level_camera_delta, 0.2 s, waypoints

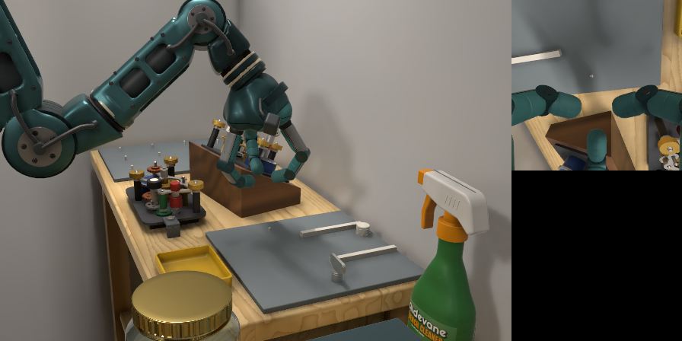R 11 289 797, 7 99 9, -95 4 31, 32, tips 0 -24 136, 21 12 136, -21 12 137. Base. Camera 379, 0 32 95, 100 -1 0

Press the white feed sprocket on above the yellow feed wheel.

R557500496504515498499t500500500i500500500m500500500 B500500500
